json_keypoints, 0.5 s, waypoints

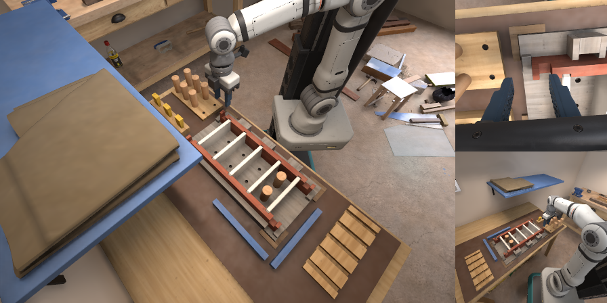R 154 -395 140, 1 0 -100, 73 68 1, 41. Base. Camera 671 -381 683, -49 0 -87, 2 100 -1
{"arm": {"points": [152.6, -394.0, 260.3, 131.7, -415.2, 140.1, 176.6, -373.8, 140.5]}, "base": [0.0, 0.0, 0.000]}

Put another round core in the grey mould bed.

{"arm": {"points": [54.1, -457.2, 246.0, 32.1, -478.8, 126.1, 77.0, -437.4, 125.9]}, "base": [-0.2, -0.1, 0.000]}
